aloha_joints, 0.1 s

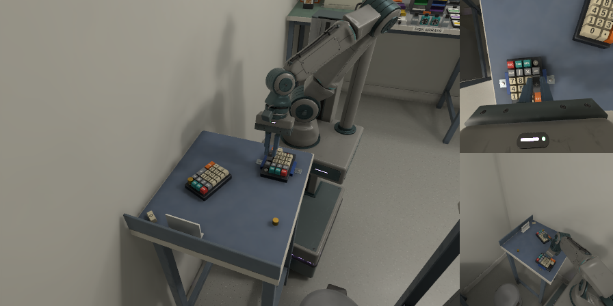R joints -108 30 -128 139 42 52 -54, 375 0 912, 30 5 -95, 15 -99 0, 14. Torso joints 363. Base. Camera 1063 278 1563, -63 -40 -66, -50 86 -4
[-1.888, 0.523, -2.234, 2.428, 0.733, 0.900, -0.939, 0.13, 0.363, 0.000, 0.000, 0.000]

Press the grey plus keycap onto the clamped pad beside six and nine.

[-1.882, 0.514, -2.220, 2.440, 0.741, 0.879, -0.943, 0.00, 0.363, 0.000, 0.000, 0.000]
